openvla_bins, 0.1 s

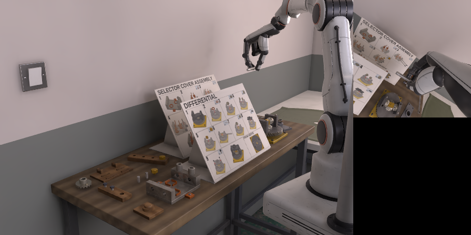R 342 -227 1643, -2 95 31, -77 -21 60, 6, tips 21 51 177, 34 79 178, 9 79 178, -14 60 80, -31 60 72. Base. Camera 1457, -2 -96 -29

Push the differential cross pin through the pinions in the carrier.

145 125 137 127 129 125 0 128 128 128 128 128 128 128 128 128 128 128 128 128 128 128 128 128 128
